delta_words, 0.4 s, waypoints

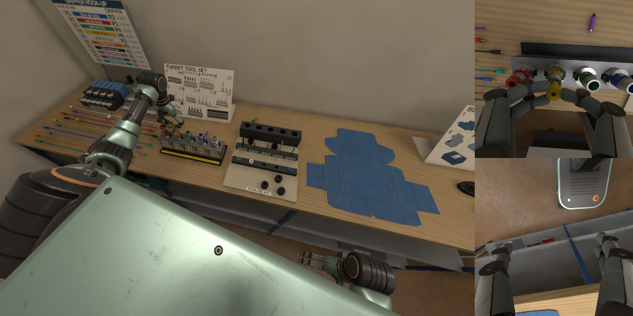R 308 690 -18, 0 100 1, -91 0 42, 126, tips 0 -75 146, 12 74 147, -12 74 147. L -313 566 554, -3 100 2, 97 4 -24, 12, tips 0 17 129, 12 -13 131, -12 -12 131. Base. Head 24 57. Camera 737, 0 84 55, 100 0 0

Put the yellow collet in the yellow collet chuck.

R tipaway 0t500500500i500500500m500500500 L left 2 down 8 tipnear 1 close 12t500497499i500504498m500502499 B500500500 E500500
